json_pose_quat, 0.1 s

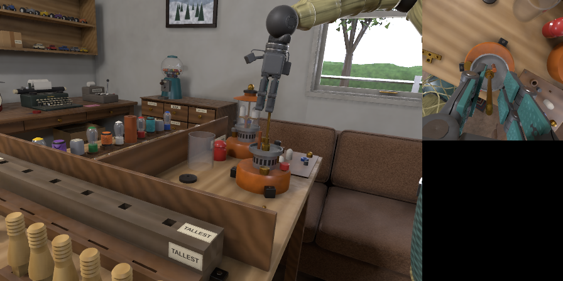R 611 -27 249, 8 4 -100, 46 -89 0, 29. Camera 169 702 358, 64 -72 -27, -73 -68 5
{"arm": {"position": [0.611, -0.027, 0.249], "rotation": [0.009, -0.971, -0.235, -0.045], "gripper": 0.029}}

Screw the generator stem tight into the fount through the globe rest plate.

{"arm": {"position": [0.607, -0.030, 0.243], "rotation": [0.034, -0.962, -0.229, -0.147], "gripper": 0.030}}
